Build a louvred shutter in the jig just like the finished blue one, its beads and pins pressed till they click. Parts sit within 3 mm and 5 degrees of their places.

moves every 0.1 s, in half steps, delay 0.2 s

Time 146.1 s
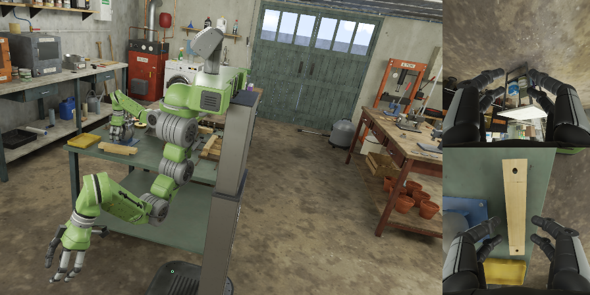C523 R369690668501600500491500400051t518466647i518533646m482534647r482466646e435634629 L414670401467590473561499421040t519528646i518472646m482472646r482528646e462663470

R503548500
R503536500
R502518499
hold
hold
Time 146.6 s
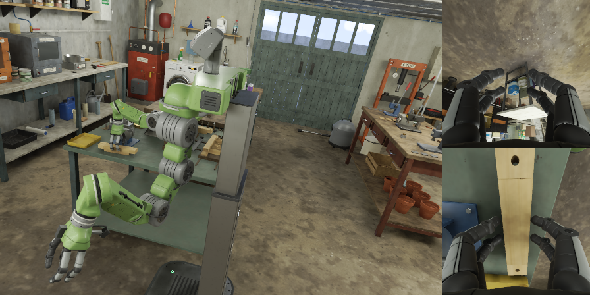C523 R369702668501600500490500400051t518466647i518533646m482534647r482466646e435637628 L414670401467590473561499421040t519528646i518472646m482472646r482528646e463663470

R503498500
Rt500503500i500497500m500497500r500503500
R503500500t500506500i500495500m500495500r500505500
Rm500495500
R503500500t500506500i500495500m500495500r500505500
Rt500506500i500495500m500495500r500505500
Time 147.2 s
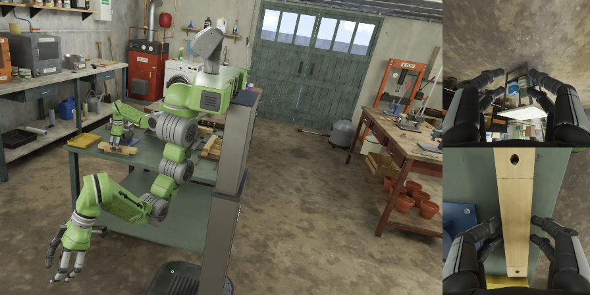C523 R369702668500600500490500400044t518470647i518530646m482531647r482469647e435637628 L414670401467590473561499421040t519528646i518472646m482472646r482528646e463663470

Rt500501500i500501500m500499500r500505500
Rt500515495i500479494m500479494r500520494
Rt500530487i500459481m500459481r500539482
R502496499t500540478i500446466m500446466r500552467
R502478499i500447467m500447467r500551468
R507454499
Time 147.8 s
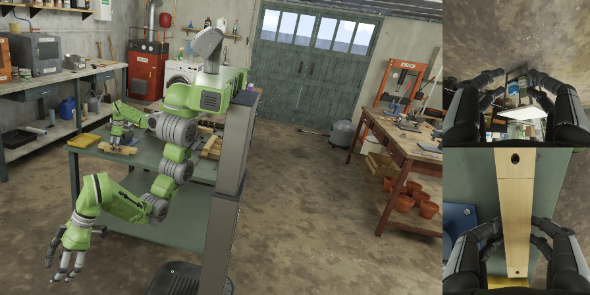C523 R369702668500600500490500400037t519475646i518528646m482527646r482474646e435637628 L414670401467590473561499421040t519528646i518472646m482472646r482528646e463663470

R530436499
R560432498498502501500t500537480
R593452498500504500500
R616476498499504498500
R627492499498504497500
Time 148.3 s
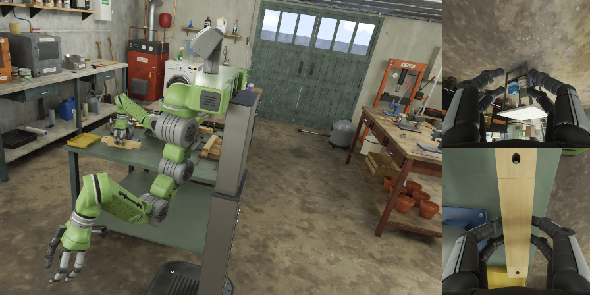C523 R380689668499600501489500401037t519475646i518528646m482527646r482475646e444642626 L414670401467590473561499421040t519528646i518472646m482472646r482528646e463663470

R626492502498504497500
R626494502499504498500
R626494505499504498500
R626494507499504496500
R627494512
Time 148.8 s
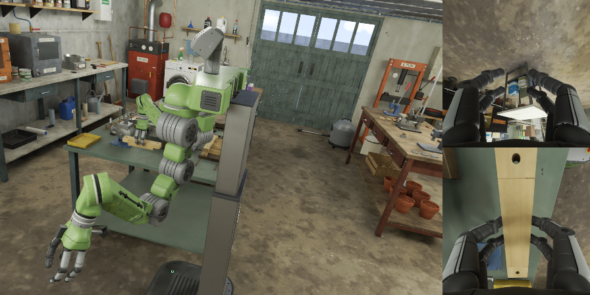C523 R412687668498600500486500401037t519475646i518528646m482527646r482475646e467650619 L414670401467590473561499421040t519528646i518472646m482472646r482528646e463663470

R626496515
R626496517499502498500
R626498517
R626498517
R626496517499502496500
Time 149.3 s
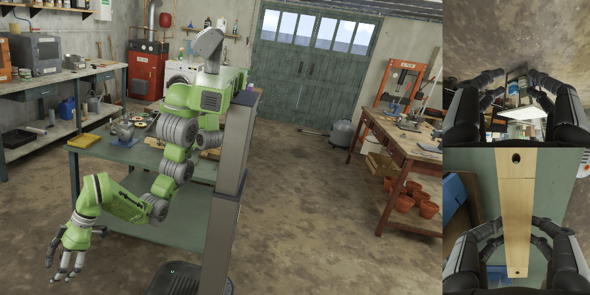C523 R444686672499600500484500401037t519475646i518528646m482527646r482475646e484650611 L414670401467590473561499421040t519528646i518472646m482472646r482528646e462663470

R627496519
R627496519500502497500
R626498517e528478483 Le500502500
R626496517500502497500e524486491
R626496517e520492502
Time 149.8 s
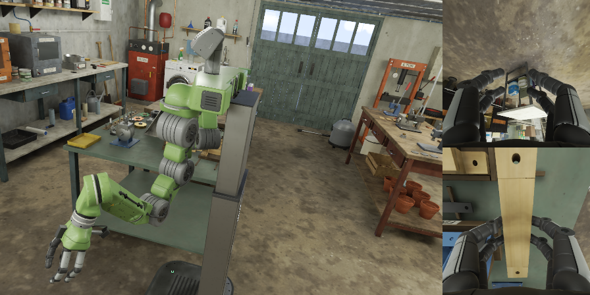C523 R476685677499600500483500402037t519475646i518528646m482527646r482475646e493647606 L414670401467590473561499421040t519528646i518472646m482472646r482528646e462663470

R627496519500502497500e520492509 Le500502500
R627496519499504498500
R626496517
R623498517
R608512514
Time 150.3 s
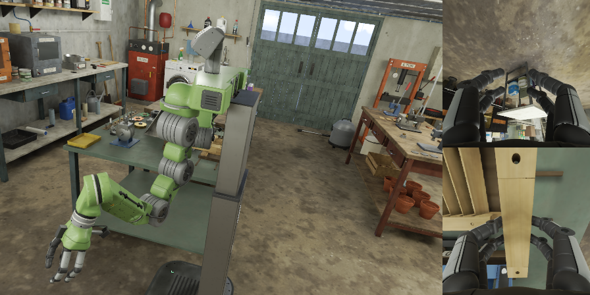C523 R508685682499600499480499402037t519475646i518528646m482527646r482475646e499644609 L414670401467590473561499421040t519528646i518472646m482472646r482528646e462663469

R583528511502502499500
R548540506
R520538502
R503524500
R500508500
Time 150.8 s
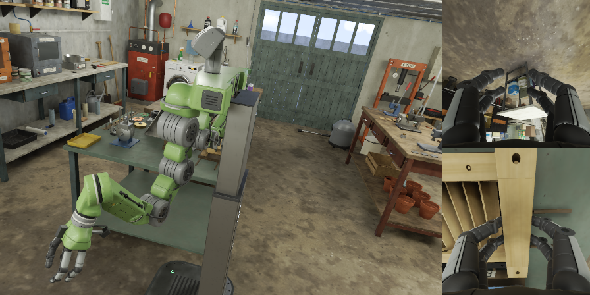C523 R525692684499600499480499402037t519475646i518528646m482527646r482475646e503647613 L415670401467590473561499421040t519528646i518472646m482472646r482528646e462663469

R500500500
hold
hold
R500502500
R500506500499500498500
R500508500
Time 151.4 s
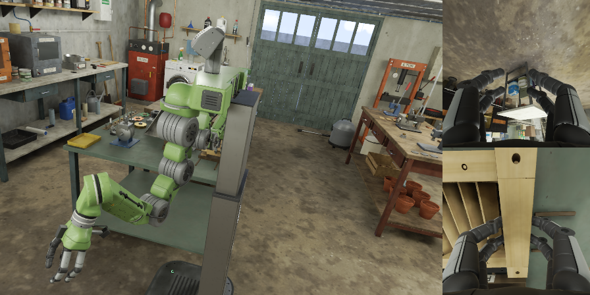C523 R525693684500600500479500402037t519475646i518528646m482527646r482475646e503648613 L414670401467590473561499421040t519528646i518472646m482472646r482528646e462663469

R501510502
R501510502500498500500
R501510502
R500510500
R500510500
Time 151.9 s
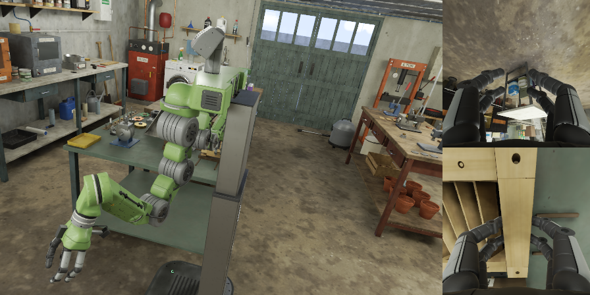C523 R525696684501600499480499402037t519475646i518528646m482527646r482475646e503649613 L414670401467590473561499421040t519528646i518472646m482472646r482528646e462663469

R501510502
R501510502
R501510502
R500506500
R500502500
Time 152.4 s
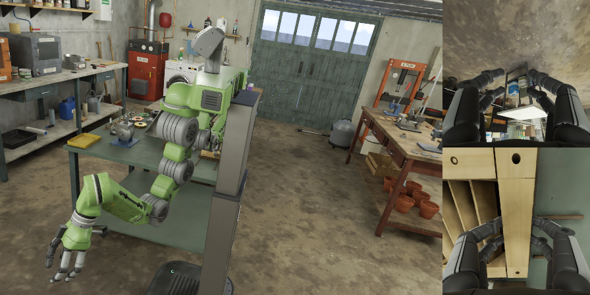C523 R525699685500600499480499402037t519475646i518528646m482527646r482475646e503651613 L414670401467590473561499421040t519528646i518472646m482472646r482528646e462663469

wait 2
Rt500522491i500466486m500466486r500531487
R500500500t500502500i500496500m500496500r500503500
Rt500499500i500501500m500501500r500499500
Rt500499500i500501500m500501500
Rt500499500i500501500m500501500r500499500
R500498500t500499500i500502500m500502500r500499500
R500480500t500497500i500503500m500503500r500497500
R500462500
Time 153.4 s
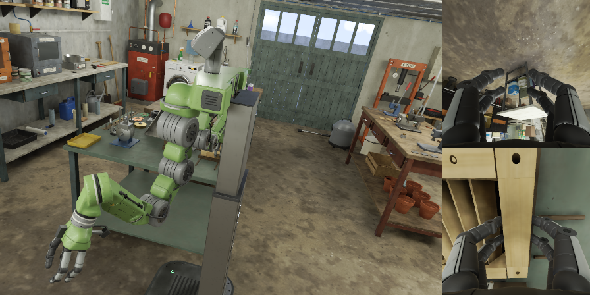C523 R525699685500600499480499402043t519472646i518531647m482531647r482471646e503651613 L414670401467590473561499421040t519528646i518472646m482472646r482528646e462663469

R500452500i500501500m500501500r500497500
R502454499t500498500
R502472499
R501490502
Rt500499500
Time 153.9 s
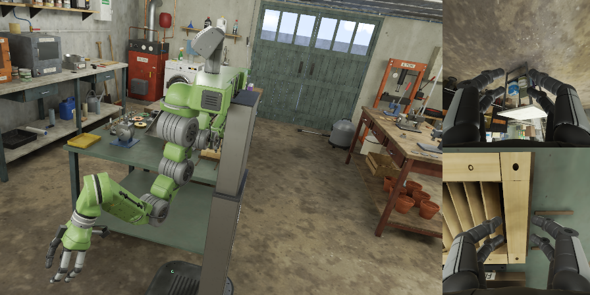C523 R525689685501600499480500402049t519468646i518533647m482533647r482468646e503646614 L414670401467590473561499421040t519528646i518472646m482472646r482528646e462663469

hold
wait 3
R499500498
hold
hold
hold
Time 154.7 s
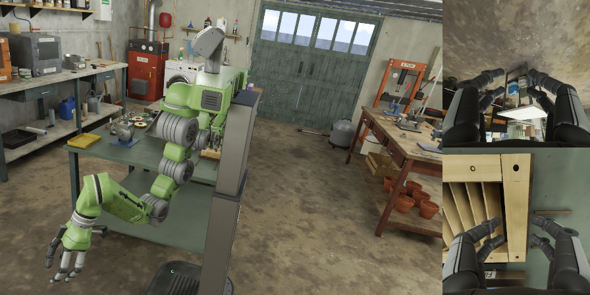C523 R525689685501600499480499402050t519467646i518533647m482533647r482468646e503646614 L414670401467590473561499421040t519528646i518472646m482472646r482528646e462663469

R490500516498512501500t500505500i500495500m500494500r500505500
R476500534498528501500t500511500i500489500m500489500r500510500
R462500558498546504500t500505499i500493499m500493499r500507499
R450500575498562507500t500517495i500475492m500475492r500525492
R443500586498572507500t500503500i500497500m500497500r500502500
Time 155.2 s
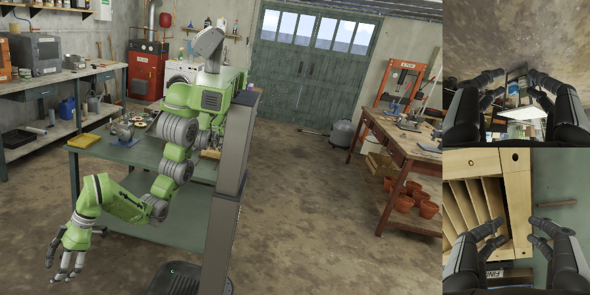C523 R520689691499600498463498407034t519475646i518525646m482525647r482475646e504646620 L414670401467590473561499421040t519528646i518472646m482472646r482528646e462663469

R440498588498576507500t500506499i500491498m500491498r500508499
R439498587498578507500t500495503i500508504m500508504r500492504
R440498586498578507500m500506502e490496571
R440498586501578507500e488494568 Le499502498
R439498587501578507500
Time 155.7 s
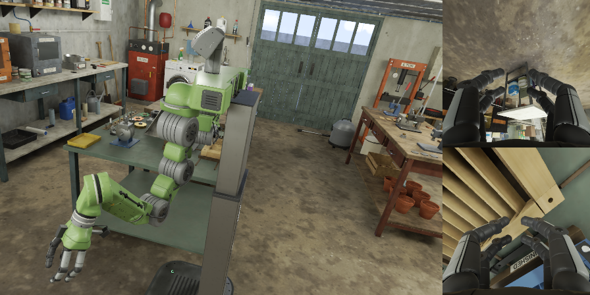C523 R505690713492600497413491451024t519480646i518519646m482519646r482481646e502646641 L414670401467590473561499421040t519528646i518472646m482472646r482528646e462664469

R437496588501578507500
R440502586501574507500
R454524567501558507500
R468544543501538504500
R485550520502520503500
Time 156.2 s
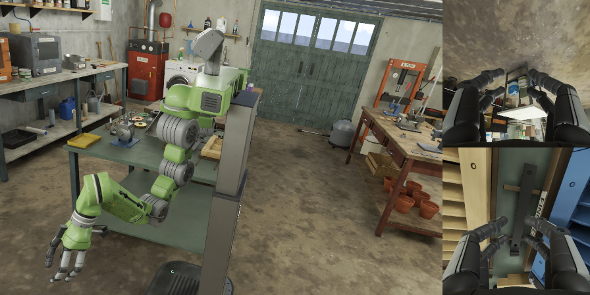C523 R489692735486599501402486512027t519478647i518522647m482521646r482479646e497641658 L414670401467590473561499421040t519528646i518472646m482472646r482528646e462664469

R497540505
R502522499
hold
hold
hold
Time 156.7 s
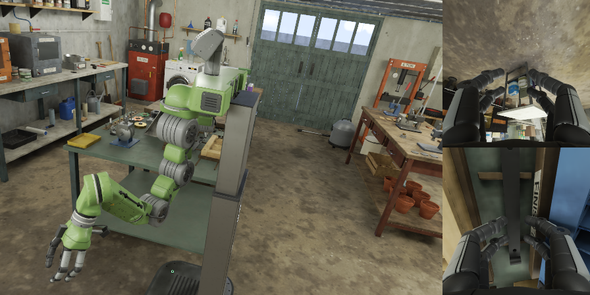C523 R487700738485599503403485521027t519478647i518522647m482521646r482479646e496643659 L414670401467590473561499421040t519528646i518472646m482472646r482528646e462664469

hold
hold
hold
R503498498
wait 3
R503510498
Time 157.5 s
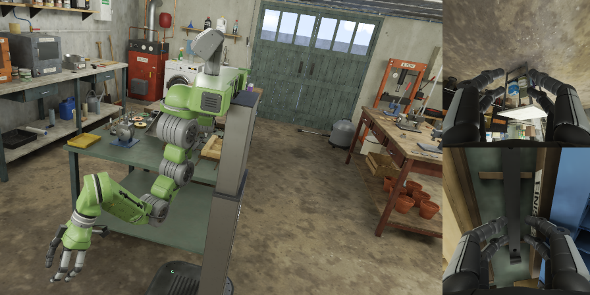C523 R487700738485599504403485521027t519478647i518522647m482521646r482479646e497643659 L414670401467590473561499421040t519528646i518472646m482472646r482528646e462664469

R506522498
R504526499
R503522500499500498500
R506512498498500491500
R508500497496500482500
R509496495497500480500
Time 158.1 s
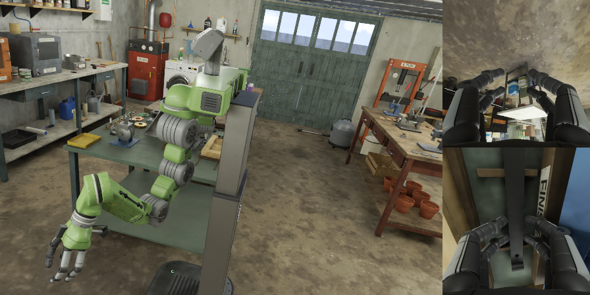C523 R488705738486599503403486521027t519478647i518522647m482521646r482479646e496643659 L414670401467590473561499421040t519528646i518472646m482472646r482528646e462664469

R508496497495500481500
Ri500498499
R503498498499500496500
Ri500499500
Ri500499500
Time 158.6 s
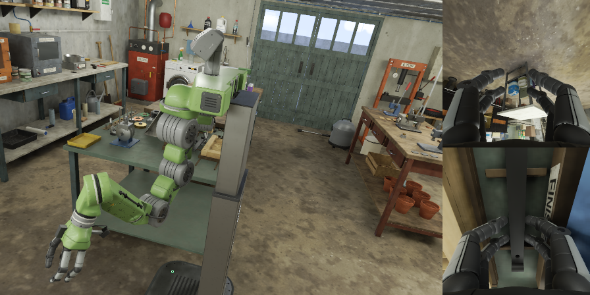C523 R490705737500600500402500521028t519478647i518522647m482522647r482479646e494641660 L414670401467590473561499421040t519528646i518472646m482472646r482528646e462664469

hold
hold
R499500498t500505500i500499500m500495500r500505500
R499500498500502500500
R499502498t500505500m500501500r500505500
Rt500508497i500488496m500488496r500511496
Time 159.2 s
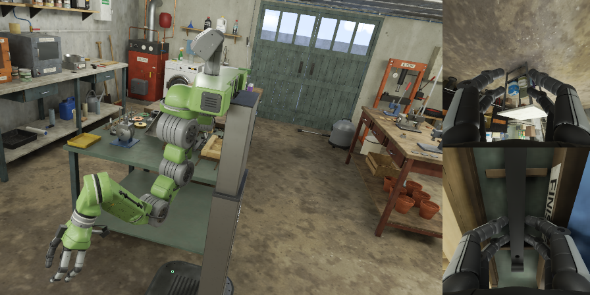C523 R490705737500600500402500521025t519481647i518522647m482521647r482481647e493641660 L414670401467590473561499421040t519528646i518472646m482472646r482528646e462664469

R499506498t500522489i500467484m500467483r500531484
R499508498t500534479i500452468m500451467r500546468
R500512497t500526484i500462476m500461475r500538475
Rt500525485i500461476r500539474
Rt500526484i500461475m500460474r500540473
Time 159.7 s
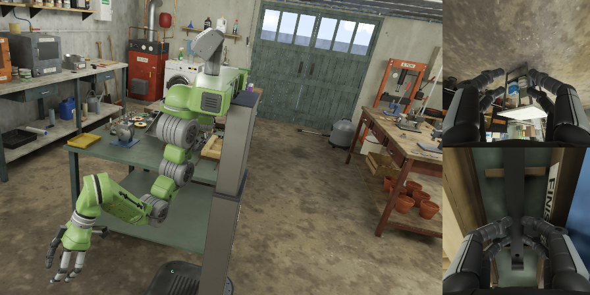C523 R490705738500600500402500522012t519487644i518515645m482516645r482485645e493641661 L414671401467590473561499421040t519528646i518472646m482472646r482528646e462664469

Rt500527484i500460474m500459473r500541472
Rt500528483i500459473m500458472r500542471
Rt500528482i500458471m500457470r500543469
Rt500529481i500457470m500456469r500544468
Ri500456469m500455468r500544467
Rt500530480i500455468m500455467r500545466
Rt500531479i500455467m500454466r500546465
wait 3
R500510497
R500492497
R502468496
R505430493500494500500
R509406483500486500500
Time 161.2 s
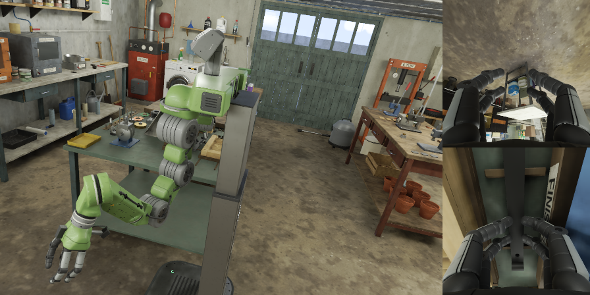C523 R490704737500600500402500522012t519488644i518516645m482516645r482485645e493641660 L414670401467590473561499421040t519528646i518472646m482472646r482528646e462664469

R523420459500468500500
R536452436500450500500
R541478426498440501500
R541484429498438501500
R541488432499436498500
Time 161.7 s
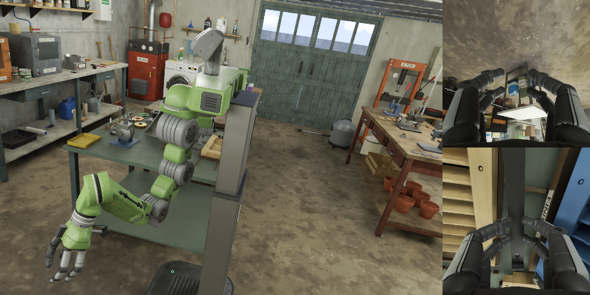C523 R495688728500600501400500495012t519488644i518516645m482516646r482485645e497644651 L414670401467590473561499421040t519528646i518472646m482472646r482528646e462664469

R538488432499436498500
R538488432497438500500
R539486431497438500500
R539488431497438500500
R539488431499438498500
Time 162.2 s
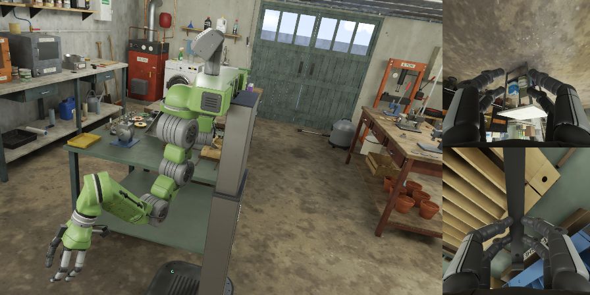C523 R505686710500600501418500443012t519488644i518516645m482516646r482485645e500646635 L414670401467590473561499421040t519528646i518472646m482472646r482528646e462664469

R541488432499436498500
R539490431497438500500
R539500433497442500500
R534514440497450500500
R521526463499468498500
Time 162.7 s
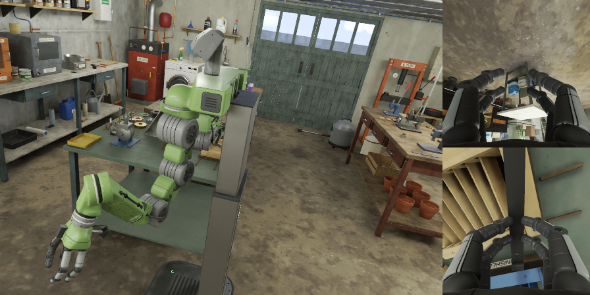C523 R515684693500600500461500408012t519488644i518516645m482516646r482485645e502644619 L414670401467590473561499421040t519528646i518472646m482472646r482528646e462664469

R509532485
R502524499
R501508502
hold
hold
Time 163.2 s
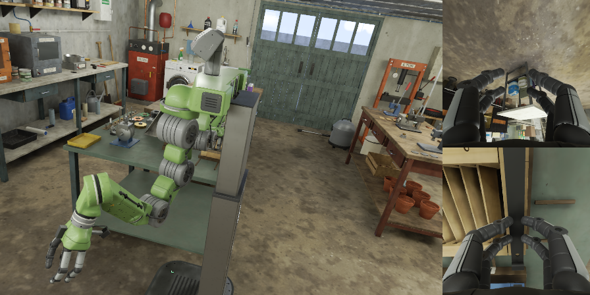C523 R519690686500600500479500402012t519488644i518516645m482516646r482485645e502646614 L414670401467590473561499421040t519528646i518472646m482472646r482528646e462664469

hold
R500506500497500502500
R500514503495500507500
R500516503
R501512502
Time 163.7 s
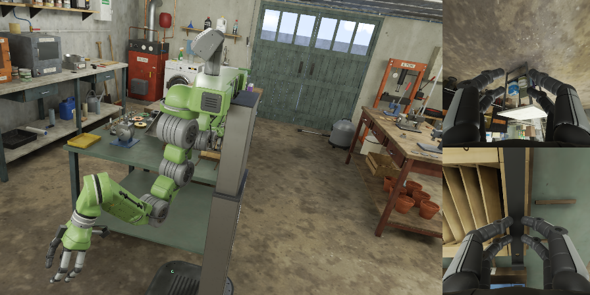C523 R519691686499600498479498402012t519488644i518516645m482516646r482485645e502646615 L414670401467590473561499421040t519528646i518472646m482472646r482528646e462664469

hold
R499500498
hold
hold
hold
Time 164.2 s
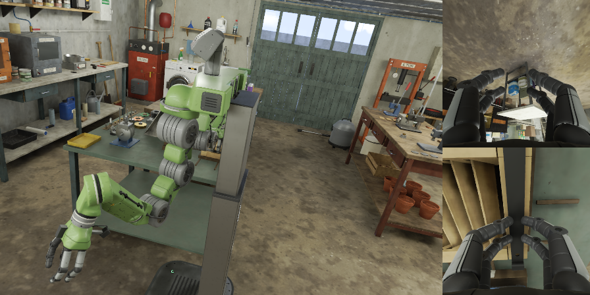C523 R519693686498600498479497402012t519488644i518516645m482516646r482485645e502647615 L414670401467590473561499421040t519528646i518472646m482472646r482528646e462664469

hold
hold
R501500502
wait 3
Rt500526483i500458471m500457470r500542471
Rt500509494i500478488m500477487r500521488
Rt500487501i500506500m500506499r500493500
Rt500479503i500517502m500517501r500482502
Rt500477504i500522503m500521502r500480502
R500498500t500487502i500515502m500515502r500485502
R500482500t500497500i500505500m500505500r500495500
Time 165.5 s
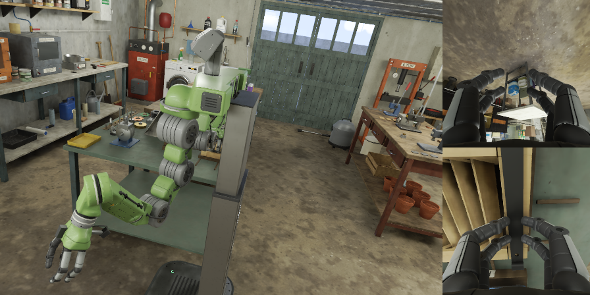C523 R519693687498600498479497402026t519478645i518520645m482520645r482480645e502647615 L414670401467590473561499421040t519528646i518472646m482472646r482528646e462664469

R496464498
R469452496
R438450493
R407464492e477494490 Le500498500
R386484491
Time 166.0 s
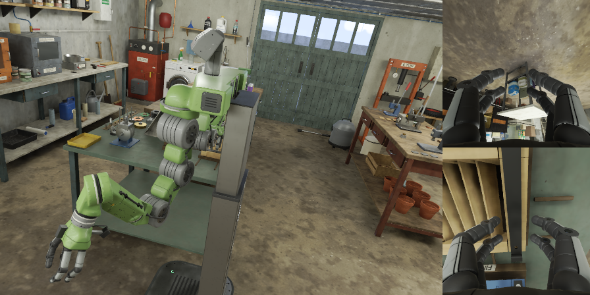C523 R514686686498600498479498402052t519466647i518534647m482533646r482466647e501643614 L415670401467590473561499421040t519528646i518472646m482472646r482528646e462664469

R374496490
R374496490500500500500
R376496486
R377496483
R378496474501502502500
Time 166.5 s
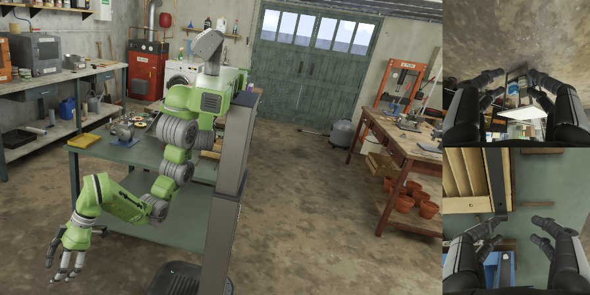C523 R485682683499600498479498402052t519466647i518534647m482533646r482466647e493644612 L414670401467590473561499421040t519528646i518472646m482472646r482528646e462664469

R383496465
R387496451
R392498440
R398498433
R402496427
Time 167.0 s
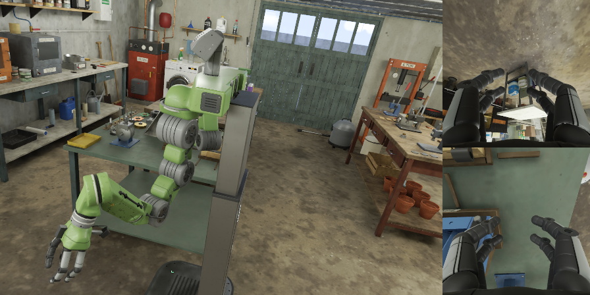C523 R454681674500600499478499403052t519466647i518534647m482533646r482466647e486646610 L414670401467590473561499421040t519528646i518472646m482472646r482528646e462663469

R404498423
R404498421
R404498421
R405498422
R405498422498502501500
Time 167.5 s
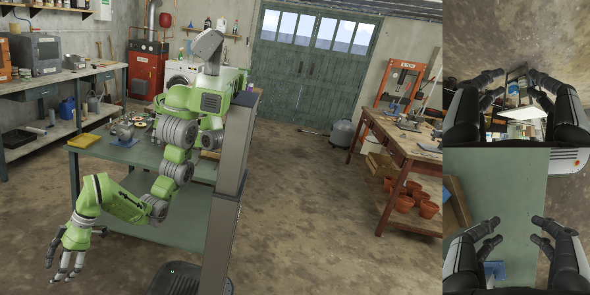C523 R428680654500600500478500403052t519466647i518534647m482533646r482466647e480645606 L414670401467590473561499421040t519528646i518472646m482472646r482528646e462663469

R405498422e454486493
R405498422e450480491
R402496422e443480492
R402496422e439480490
R404496423e436474487
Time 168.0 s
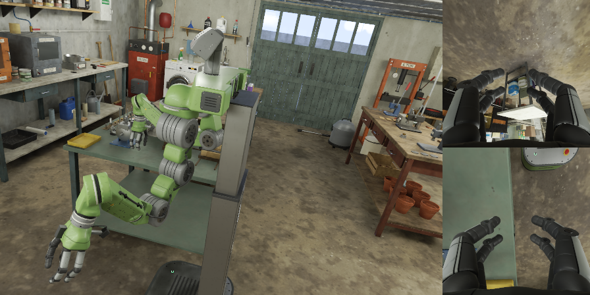C523 R403680633500600500477500403052t519466647i518534647m482533646r482466647e468642604 L414670401467590473561499421040t519528646i518472646m482472646r482528646e462663470

R405498422500500503500e432480485
R405498422e425486483
R405496422500500503500
R404494423
R405494425
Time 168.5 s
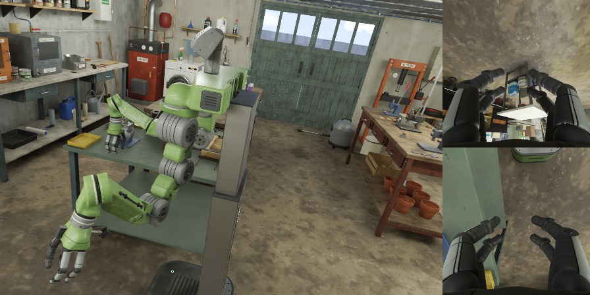C523 R378679613501600500477500403052t519466647i518534647m482533646r482466647e449636599 L414671401467590473561499421040t519528646i518472646m482472646r482528646e462663470

R414496430
R434496445500500503500
R456496464
R478496485
R493498498
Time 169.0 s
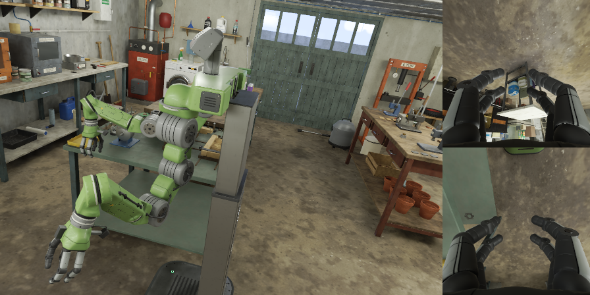C523 R357679595501600500477501403052t519466647i518534647m482533646r482466647e431630593 L414671401467590473561499421040t519528646i518472646m482472646r482528646e463663470

hold
hold
hold
hold
hold
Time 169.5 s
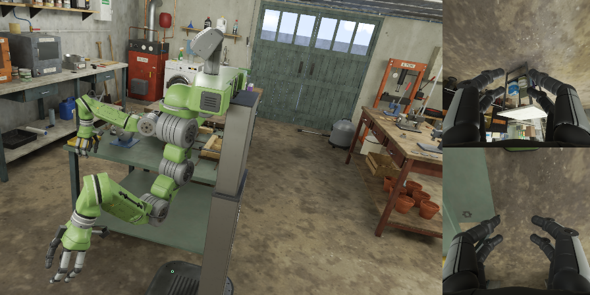C523 R355679594500600500477500403052t519466647i518534647m482533646r482466647e431630593 L414670401467590473561499421040t519528646i518472646m482472646r482528646e463663470

R504498505
hold
hold
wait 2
B494500500
B484500500
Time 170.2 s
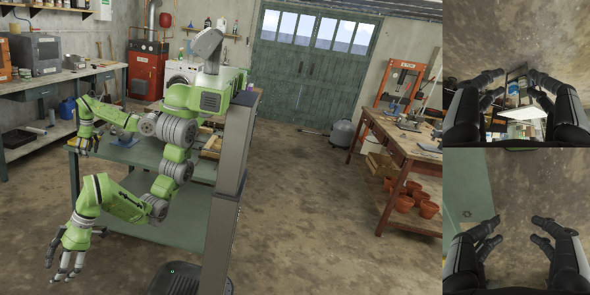C523 R355679594500600500477500403052t519466647i518534647m482533646r482466647e431630593 L414671401467590473561499421040t519528646i518472646m482472646r482528646e463663470

B471500500
B460499500
B450499500
B443499501
B437500501
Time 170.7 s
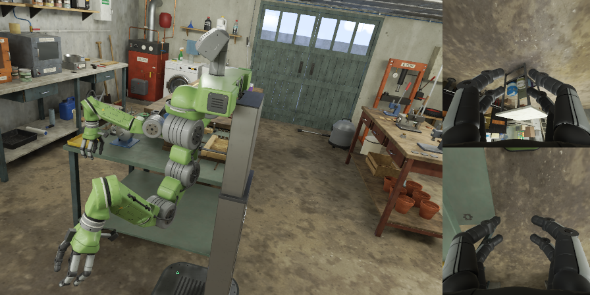C523 R367679592500600500477500403052t519466647i518534647m482533646r482466647e447630590 L427671398467591473561499421040t519528646i518472646m482472646r482528646e478663467

B433499500
B431499500
B432499501
B435500501
R501500502 B439499500
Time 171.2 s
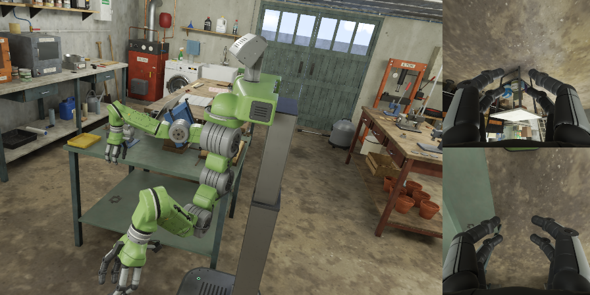C523 R401678584500600500477500403052t519466647i518534647m482533646r482466647e480630583 L460671391467590473561499421040t519528646i518472646m482472646r482528646e512663460

B446499500
B455499500
B466500500
B477500500
B489500500
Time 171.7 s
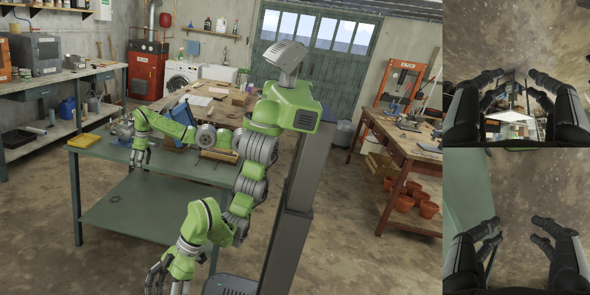C523 R429678579500600500477500403052t519466647i518534647m482533646r482466647e506630578 L489670386466590473561500421040t519528646i518472646m482472646r482528646e538663454

B493495500
B486486501
B474474501
B465467500
B462464500
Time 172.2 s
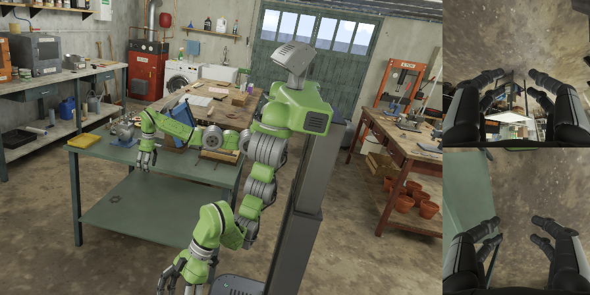C523 R435680580501600500478500403052t519466647i518534647m482533646r482466647e515630581 L495672387468591474562499421040t519528646i518472646m482472646r482528646e547663458

B465468501
B475476501
B488488500
B498495500
B501495500
